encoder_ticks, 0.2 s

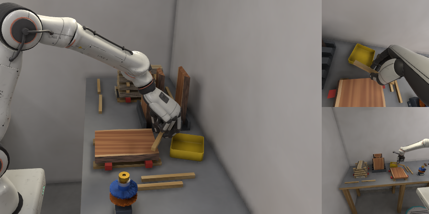R joints -31 16 104 -46 50 71, 616 271 122, -3 19 -98, 88 -47 -12, 12, tips 21 49 176, 34 82 178, 8 83 177, -14 60 80, -31 59 72. Torso joints 478. Base. Camera 355 -755 741, 21 87 -44, 98 -20 8
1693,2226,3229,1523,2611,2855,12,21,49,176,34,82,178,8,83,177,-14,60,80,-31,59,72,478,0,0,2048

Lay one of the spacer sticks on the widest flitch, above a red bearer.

1689,2198,3258,1586,2558,2745,0,22,57,174,33,77,176,8,79,176,-14,60,80,-30,59,72,478,0,0,2048
